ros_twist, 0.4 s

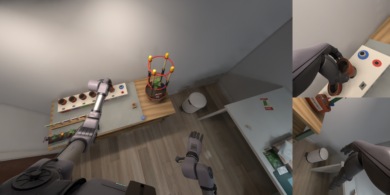R 281 -314 171, 24 -51 -83, 97 11 21, 96, tips 15 -12 123, 26 105 124, 5 106 125, -16 106 122, -40 102 103. L 567 439 155, 1 0 -100, -97 -24 -1, 51, tips 15 -14 124, 23 -80 125, 5 -79 125, -13 -72 122, -34 -73 109. Base. Camera 217 14 924, 39 9 -92, 23 -97 0

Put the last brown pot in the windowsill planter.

right_twist: {linear: {x: 0.000, y: 0.000, z: 0.000}, angular: {x: 0.00, y: 0.00, z: 0.00}}
right_gripper: {position: 0.096}
right_thumb: {thumb_x: 0.000, thumb_y: 0.000, thumb_z: 0.000}
right_index: {index_x: 0.000, index_y: 0.000, index_z: 0.000}
right_middle: {middle_x: 0.000, middle_y: 0.000, middle_z: 0.000}
right_ring: {ring_x: 0.000, ring_y: 0.000, ring_z: 0.000}
right_little: {little_x: 0.000, little_y: 0.000, little_z: 0.000}
left_twist: {linear: {x: 0.010, y: 0.010, z: -0.019}, angular: {x: -0.01, y: 0.00, z: 0.03}}
left_gripper: {position: 0.036}
left_thumb: {thumb_x: 0.000, thumb_y: 0.000, thumb_z: 0.000}
left_index: {index_x: 0.000, index_y: 0.000, index_z: 0.000}
left_middle: {middle_x: 0.000, middle_y: 0.000, middle_z: 0.000}
left_ring: {ring_x: 0.000, ring_y: 0.000, ring_z: 0.000}
left_little: {little_x: 0.000, little_y: 0.000, little_z: 0.000}
cmd_vel: {linear: {x: 0.000, y: 0.000}, angular: {z: 0.000}}
